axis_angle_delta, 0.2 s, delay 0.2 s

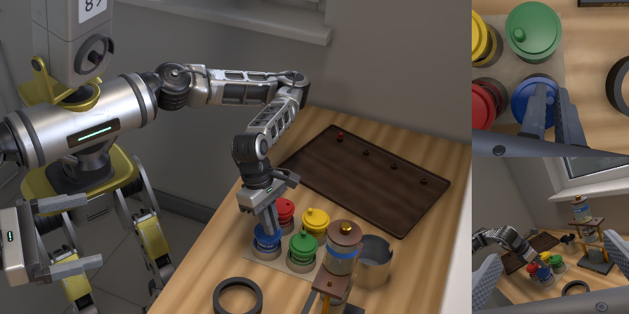R 434 -141 389, 23 97 -7, 96 -24 -14, 110. L 393 266 100, 32 8 -94, 24 -97 0, 10. Base. Camera 1036 -279 1025, -62 43 -65, 57 82 0

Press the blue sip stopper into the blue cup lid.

right position: 0.0 0.0 0.0
left position: 0.0 0.0 -1.0; rotation: 0.00 0.00 -1.00 0.5; gripper: 0.0
